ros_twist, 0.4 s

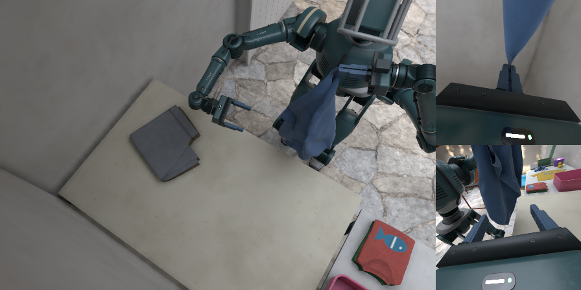R 524 -172 249, -35 92 -15, 93 36 1, 90. L 406 68 669, 42 -90 -15, 91 42 1, 3. Base. Camera 1043 190 1498, -27 -27 -92, -65 76 -4

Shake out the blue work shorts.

right_twist: {linear: {x: 0.000, y: 0.000, z: 0.000}, angular: {x: 0.00, y: 0.00, z: 0.00}}
right_gripper: {position: 0.090}
left_twist: {linear: {x: 0.000, y: 0.000, z: 0.000}, angular: {x: 0.00, y: 0.00, z: 0.00}}
left_gripper: {position: 0.003}
cmd_vel: {linear: {x: 0.000, y: 0.000}, angular: {z: 0.000}}
